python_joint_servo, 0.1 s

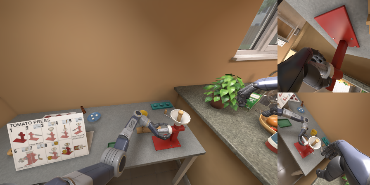R joints 80 100 -44 83 115 -102 -21, 405 -364 505, 0 0 -100, 76 65 0, 42, tips 15 18 124, 21 76 125, 4 75 126, -12 76 122, -28 78 109. L joints -18 50 11 31 60 -91 136, 553 -148 147, 23 -97 3, 75 19 63, 51, tips 16 -15 124, 21 -80 125, 4 -82 126, -12 -78 122, -28 -79 109. Torso joints 701. Base. Camera 124 7 723, 84 9 -54, 11 -99 0
right.servo_j([1.389, 1.749, -0.776, 1.448, 2.008, -1.780, -0.359])
right.gripper.move(0.042)
right.move_thumb(0.015, 0.018, 0.124)
right.move_index(0.021, 0.076, 0.125)
right.move_middle(0.004, 0.075, 0.126)
right.move_ring(-0.012, 0.076, 0.122)
right.move_little(-0.028, 0.078, 0.109)
left.servo_j([-0.321, 0.881, 0.197, 0.534, 1.047, -1.582, 2.370])
left.gripper.move(0.051)
left.move_thumb(0.016, -0.015, 0.124)
left.move_index(0.021, -0.080, 0.125)
left.move_middle(0.004, -0.082, 0.126)
left.move_ring(-0.012, -0.078, 0.122)
left.move_little(-0.028, -0.079, 0.109)
torso.move(0.701)
base.move(0.000, 0.000, 0.000)

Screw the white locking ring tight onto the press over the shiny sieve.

right.move_middle(0.003, 0.076, 0.126)
right.move_ring(-0.012, 0.075, 0.121)
left.servo_j([-0.321, 0.883, 0.194, 0.538, 1.046, -1.581, 2.370])
left.gripper.move(0.038)
left.move_thumb(0.015, -0.017, 0.124)
left.move_index(0.021, -0.080, 0.126)
left.move_middle(0.004, -0.082, 0.125)
left.move_ring(-0.012, -0.074, 0.122)
left.move_little(-0.027, -0.077, 0.109)
